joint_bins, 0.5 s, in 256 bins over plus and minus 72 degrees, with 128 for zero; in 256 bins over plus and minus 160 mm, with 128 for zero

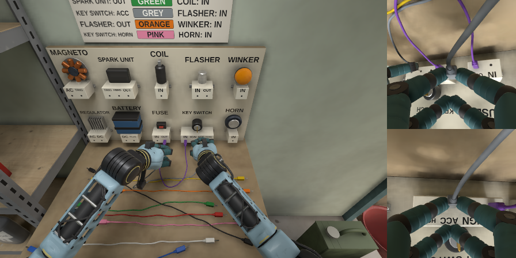R joints 25 1 -36 81 -24 -47 -49, 655 -30 890, 89 9 -44, -11 99 -3, 6, tips 18 -9 130, 19 12 130, -19 4 130, -19 -6 130. L joints 17 22 -28 115 16 -67 -73, 567 106 938, 74 -27 -62, 35 94 0, 6, tips 19 11 130, 19 -11 130, -19 -6 130, -19 4 130. Torso joints 711. Base. Head 0 41. Camera 138 1 1420, 75 0 -66, 0 -100 0

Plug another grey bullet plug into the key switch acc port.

128 125 129 122 114 135 139 0 128 128 128 128 128 128 128 128 128 128 128 128 128 128 128 128 128 128 128 0 128 128 128 128 128 128 128 128 128 128 128 128 128 128 128 128 128 128
